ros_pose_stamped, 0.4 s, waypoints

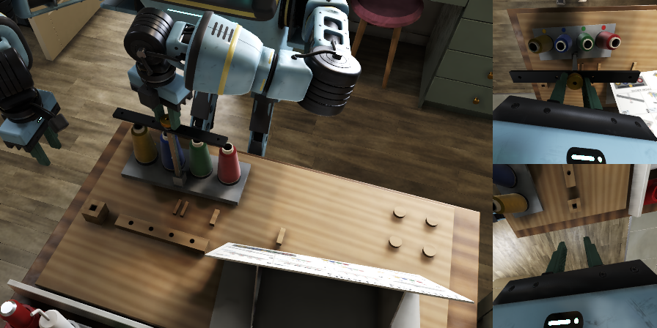R 573 -180 233, 0 0 -100, 100 3 0, 33. L 444 25 261, -1 0 -100, 25 97 0, 28. Base. Camera 985 360 966, -56 -17 -81, -30 95 0
right_pose: {position: {x: 0.5732, y: -0.1805, z: 0.2333}, orientation: {x: -0.698, y: -0.716, z: -0.001, w: 0.001}}
right_gripper: {position: 0.0333}
left_pose: {position: {x: 0.4443, y: 0.0246, z: 0.2614}, orientation: {x: -0.127, y: -0.992, z: 0.001, w: 0.003}}
left_gripper: {position: 0.0285}
base: {forward: 0.0000, left: 0.0000, turn_left: 0.000}

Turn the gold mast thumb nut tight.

right_pose: {position: {x: 0.5733, y: -0.1804, z: 0.2334}, orientation: {x: -0.699, y: -0.715, z: -0.001, w: 0.002}}
left_pose: {position: {x: 0.4442, y: 0.0247, z: 0.2594}, orientation: {x: -0.523, y: -0.852, z: 0.005, w: -0.002}}
left_gripper: {position: 0.0415}
base: {forward: -0.0001, left: 0.0000, turn_left: 0.000}
